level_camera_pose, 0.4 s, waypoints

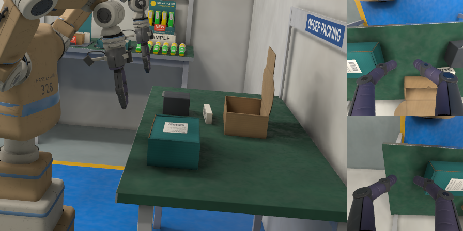R -107 342 1391, 22 98 1, 1 -1 100, 29, tips 0 -23 146, 0 23 146. L -69 340 1922, 21 98 -1, 4 0 100, 30, tips 0 23 146, 0 -23 147. Base. Camera 1347, 2 26 97, 100 -8 0
R473585598522598501501499600029t500500500i500500500 L483585731521598499504500600030t500500500i500500500 B500500500

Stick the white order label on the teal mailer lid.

R473585596521598499504500600030
